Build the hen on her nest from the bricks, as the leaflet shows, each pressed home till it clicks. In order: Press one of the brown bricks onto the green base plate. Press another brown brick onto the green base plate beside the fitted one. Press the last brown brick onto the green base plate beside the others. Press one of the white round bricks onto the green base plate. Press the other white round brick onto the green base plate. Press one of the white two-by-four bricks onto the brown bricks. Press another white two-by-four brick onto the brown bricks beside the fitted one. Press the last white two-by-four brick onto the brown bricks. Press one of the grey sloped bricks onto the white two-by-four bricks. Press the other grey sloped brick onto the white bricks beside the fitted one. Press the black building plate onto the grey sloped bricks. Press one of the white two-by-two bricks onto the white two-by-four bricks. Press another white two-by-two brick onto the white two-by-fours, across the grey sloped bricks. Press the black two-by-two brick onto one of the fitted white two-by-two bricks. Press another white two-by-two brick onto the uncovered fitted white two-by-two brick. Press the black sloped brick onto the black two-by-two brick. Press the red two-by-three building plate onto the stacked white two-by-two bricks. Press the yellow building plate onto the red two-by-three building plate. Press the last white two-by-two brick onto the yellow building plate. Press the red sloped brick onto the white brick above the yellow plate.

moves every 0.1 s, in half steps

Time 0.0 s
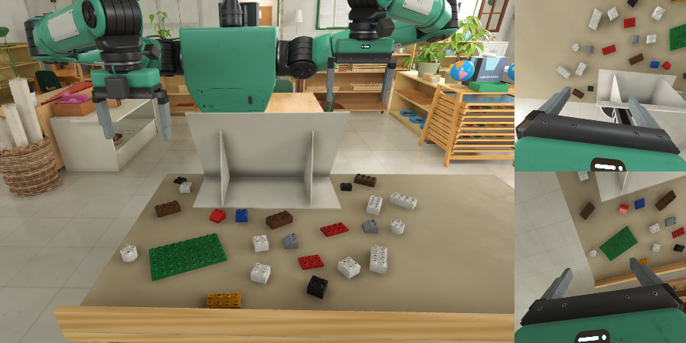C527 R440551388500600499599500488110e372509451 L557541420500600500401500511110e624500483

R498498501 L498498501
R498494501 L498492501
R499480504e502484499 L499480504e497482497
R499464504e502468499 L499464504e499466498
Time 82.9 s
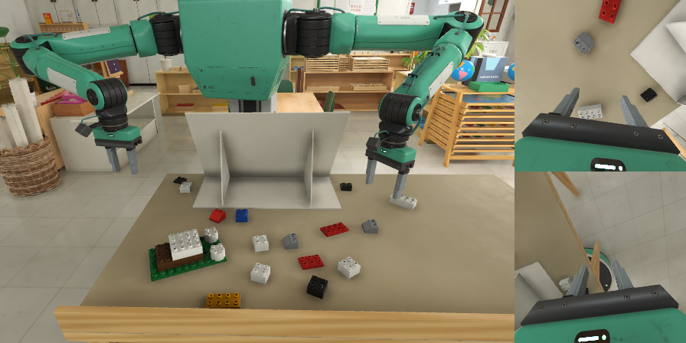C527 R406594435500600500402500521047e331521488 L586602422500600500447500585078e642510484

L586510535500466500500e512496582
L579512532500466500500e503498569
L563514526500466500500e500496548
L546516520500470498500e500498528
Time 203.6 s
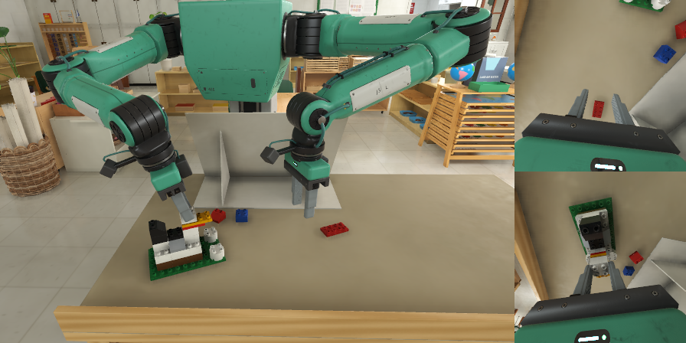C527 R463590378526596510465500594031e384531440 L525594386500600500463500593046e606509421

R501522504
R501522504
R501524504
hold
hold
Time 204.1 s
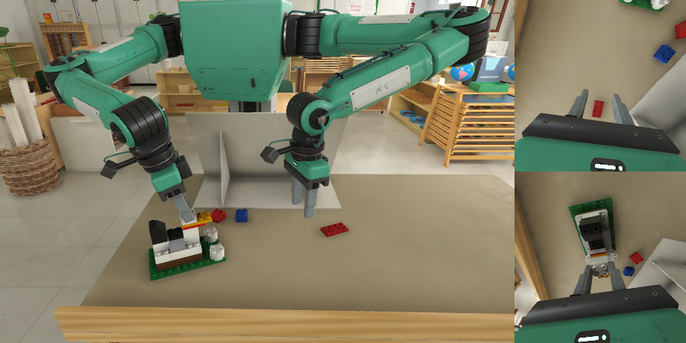C527 R463591378526596510465500594031e384532440 L525594387500600500463500593046e606509421

R500512502
R498502502500500500511
R498500502
hold
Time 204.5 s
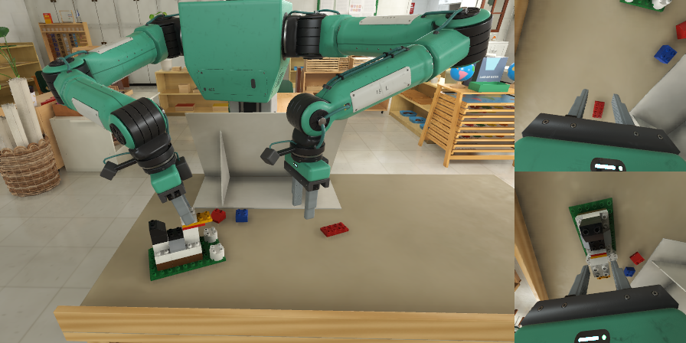C527 R463591378526596510465500594042e384532440 L525595386500600500463500593046e606509421

R499496504
R499490504
R499470504500496500500
R499448508500490500500
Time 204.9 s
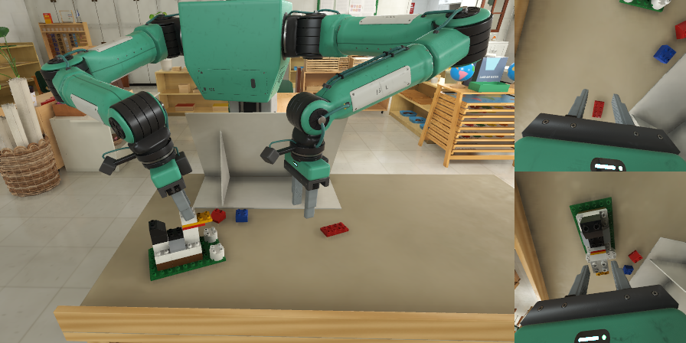C527 R463589378526596510464500593042e383531439 L525594386500600500463500593046e606509421

R506446533498478502500
R512462560498470504505
R518502577499466504500
R520542581500466502500
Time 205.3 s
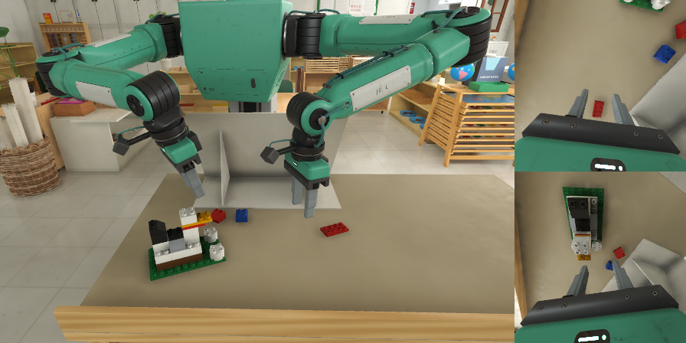C527 R466584391520597514443500582047e381527440 L525594387500600500463500593046e606509421

R520566583498464502500
R518568579498466502500
R517566573498466502500
R514562564498466502500
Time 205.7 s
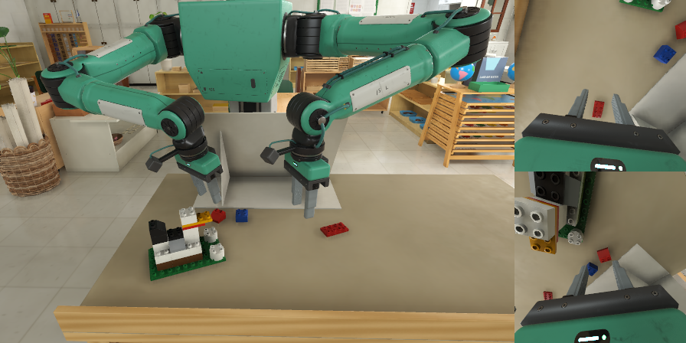C527 R470599407515597517424500565047e380534442 L525594386500600500463500593046e606509421

R510552550498466502500
R506540533498472502500
R502522518498484502500
R501506508500494500500
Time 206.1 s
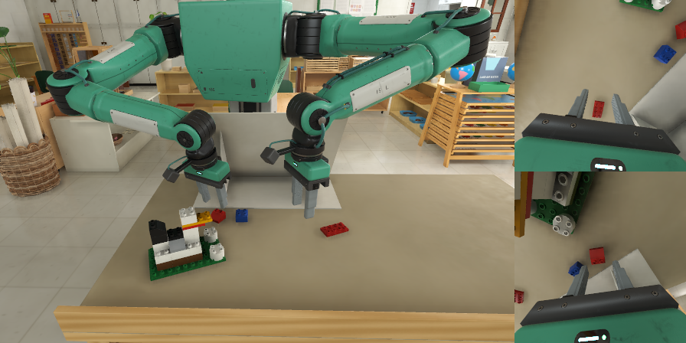C527 R472606413510598518414500551047e382538442 L525594386500600500463500593046e606509421

hold
hold
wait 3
R504516501500504500500
R508532497500508500500
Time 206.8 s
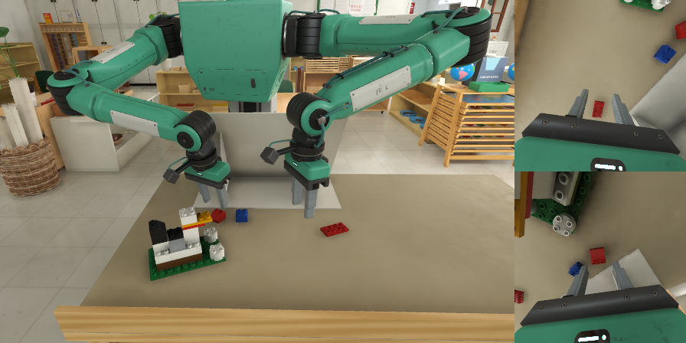C527 R472606413511598518414500551047e383539442 L525594386500600500463500593046e606509421

R504536499500508500500
R500528500
R498522502
R500514502
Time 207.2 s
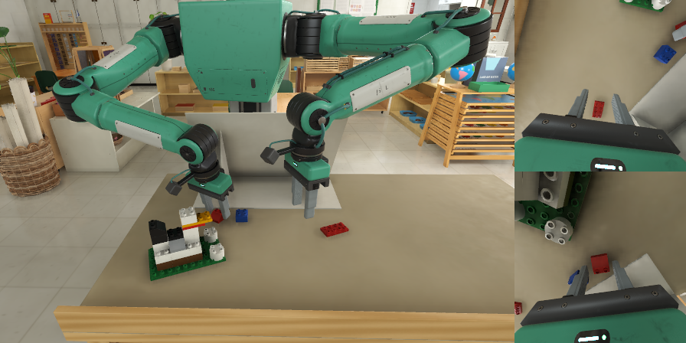C527 R473614412511598518416500555047e384543443 L525594386500600500463500593046e606509421

hold
hold
R498498502498500500471
hold
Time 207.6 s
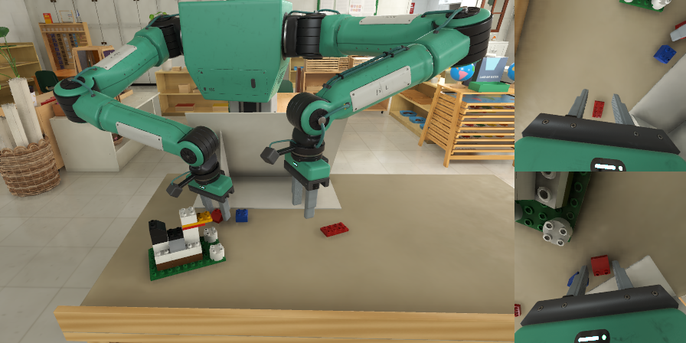C527 R473615412511598517416500555041e384544443 L525594386500600500463500593046e606509421

hold
hold
hold
hold
R500474502500504500500
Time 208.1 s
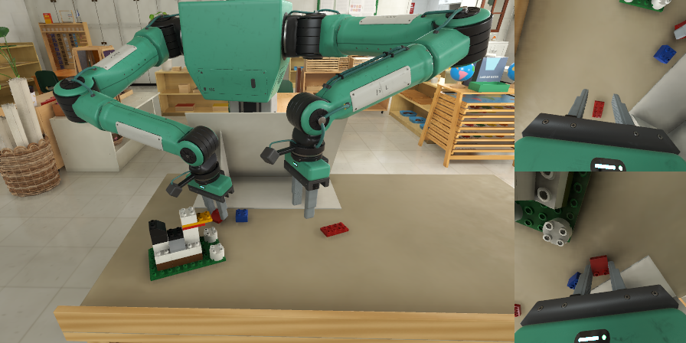C527 R473615412511598517416500555031e384544443 L525594386500600500463500593046e606509421

R500448500500510500500
R497428496500518500500
R495418491500524500500
R494410481500526500500
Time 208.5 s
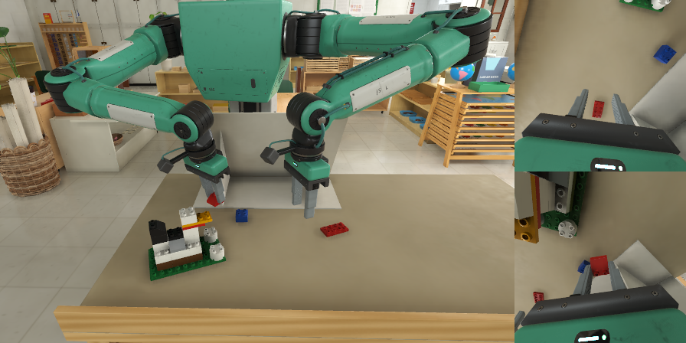C527 R473599410514598515426500567031e381537442 L525594386500600500463500593046e606509421

R492412471502528500500
R486422452502528500500
R480434437500528500500
R475452424500528500500
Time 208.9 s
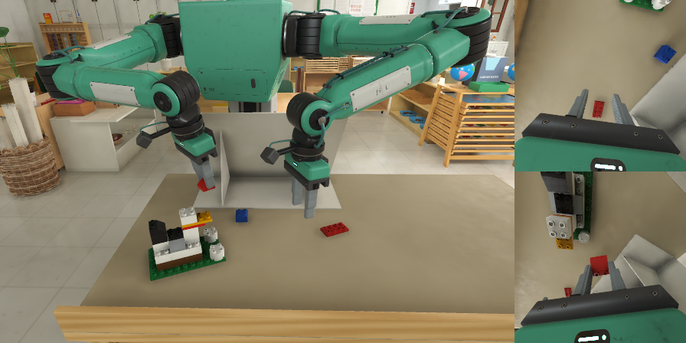C527 R469583398517598513442500581031e380529440 L525594386500600500463500593046e606509421

R474470418500528500500
R476482418498528500500
R477490426498526500500
R483502447498522500500
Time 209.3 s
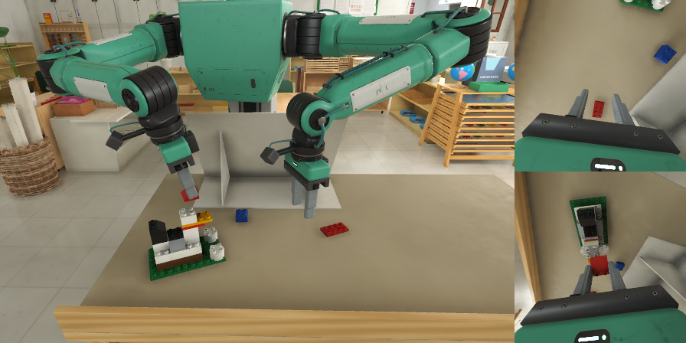C527 R464580381519598509459499591031e383525439 L525594386500600500463500593046e606509421

R488512468498516500500
R494510487498510500500
hold
R500498502
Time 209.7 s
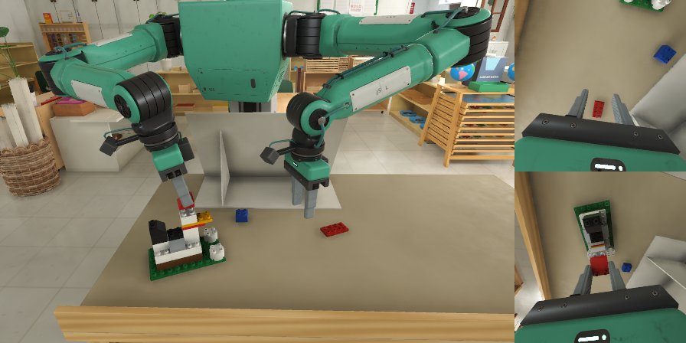C527 R463582378520598507465500594031e384526438 L525594386500600500463500593046e606509421

hold
hold
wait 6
R499506504
R500514502
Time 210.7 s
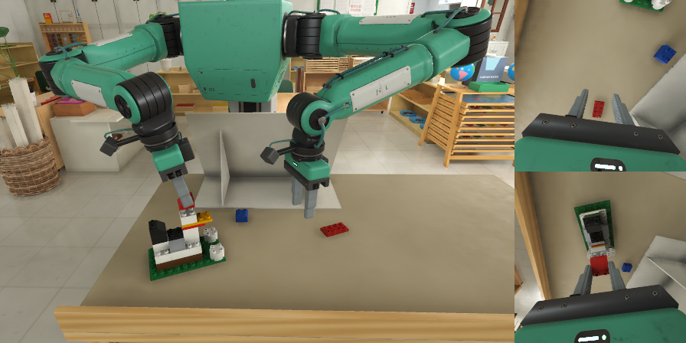C527 R463582378520598507465500594031e384527438 L525594386500600500463500593046e606509421

R500514502
R498510502
R498508502
R498506502
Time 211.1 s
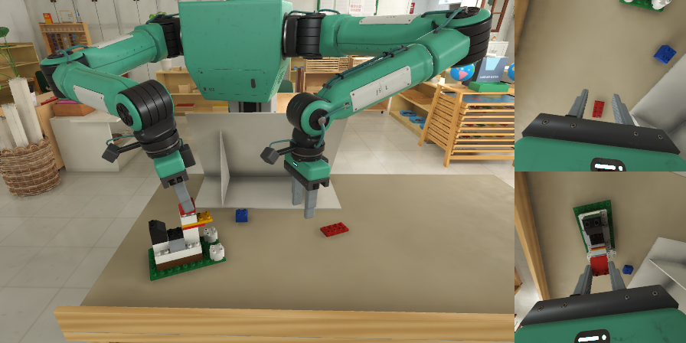C527 R463585378520598507465500594031e385528438 L525594386500600500463500593046e606509421

R499504504
R499506504
R499510504
R499518504
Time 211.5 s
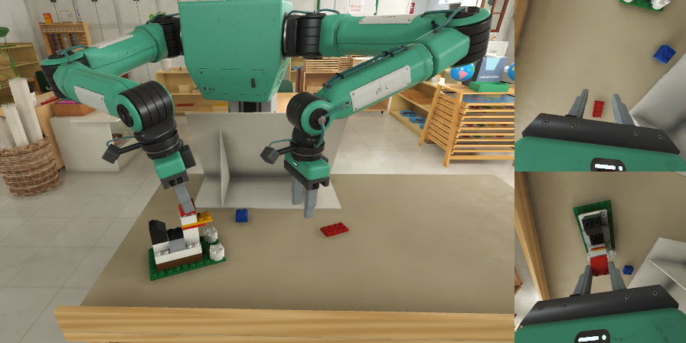C527 R464585378520598507465500594031e385528438 L525594387500600500463500593046e606509421

R501524504
R501530504
R501532504
hold
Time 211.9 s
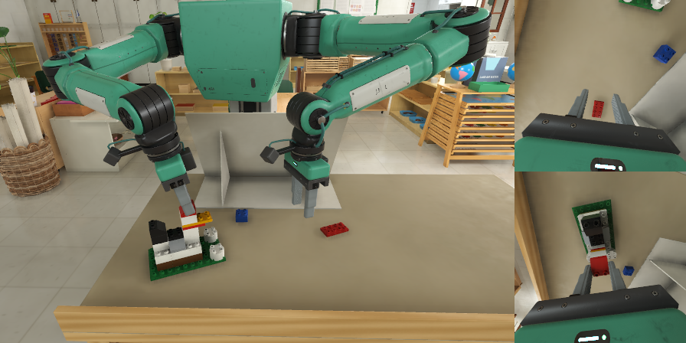C527 R464587378520598507465500594032e385529438 L525594387500600500463500593046e606509421

hold
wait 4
R500510502
R498502502500500502511
R498498502
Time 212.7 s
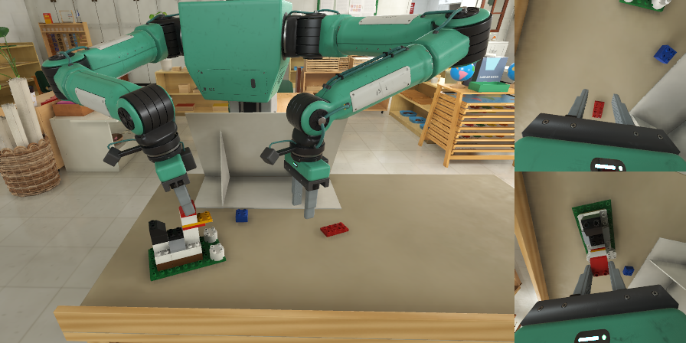C527 R464587378520598507465500594031e385529438 L525595386500600500463500593046e606509421

hold
R498498504500500500500
hold
hold
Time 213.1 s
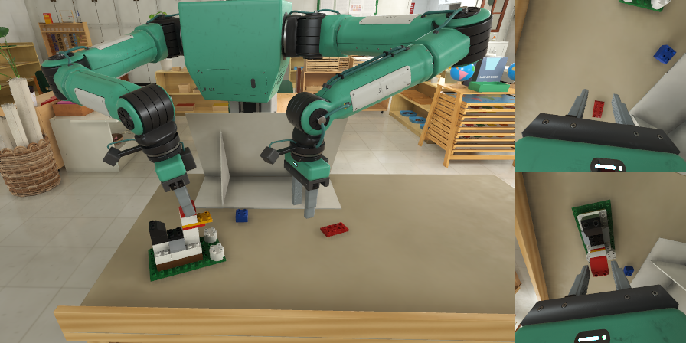C527 R464587378520598508465500593042e385529438 L525594386500600500463500593046e606509421

R500494502
R500472502
R497444506
R493422519
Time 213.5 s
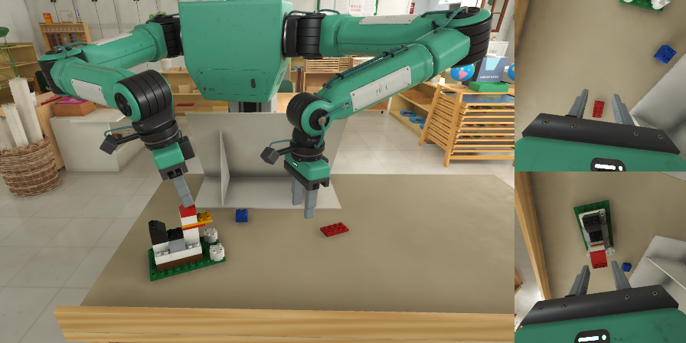C527 R463579379519598507465500594042e384526438 L525594386500600500463500593046e606509421

R489412535500500500529
R483420554
R481436568
R482450562
